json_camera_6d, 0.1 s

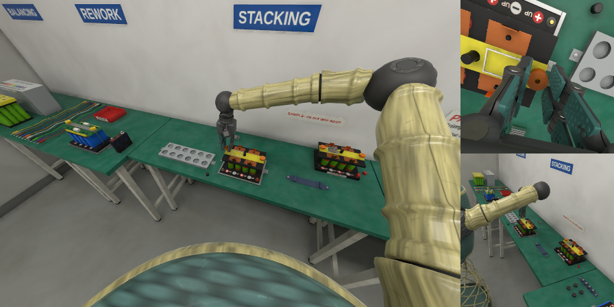R -16 -40 777, 0 71 70, -96 -20 21, 24. Camera 643, 0 -71 -70
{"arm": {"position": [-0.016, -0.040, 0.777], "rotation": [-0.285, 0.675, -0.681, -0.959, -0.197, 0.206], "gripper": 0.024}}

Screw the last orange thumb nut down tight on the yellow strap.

{"arm": {"position": [-0.013, -0.043, 0.782], "rotation": [-0.285, 0.674, -0.681, -0.958, -0.197, 0.206], "gripper": 0.018}}
